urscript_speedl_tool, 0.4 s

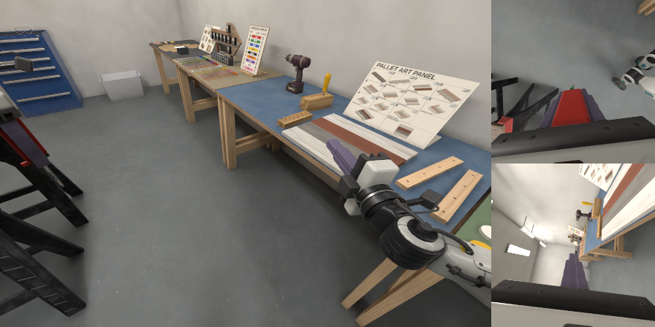R 220 280 407, -10 0 99, 0 100 0, 0. L -507 296 376, 0 100 1, 82 1 -57, 42. Base. Head 0 40. Camera 516, 0 64 77, 100 0 0

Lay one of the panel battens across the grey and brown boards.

speedl(in_tool([0.001, 0.000, -0.001, 0.00, 0.00, 0.00]), a=5) # right
rq_move(255) # right
speedl(in_tool([0.001, 0.000, 0.000, 0.00, 0.00, 0.00]), a=5) # left
rq_move(191) # left
set_base([0.110, -0.004, -0.196])
set_head([0.00, 0.00])
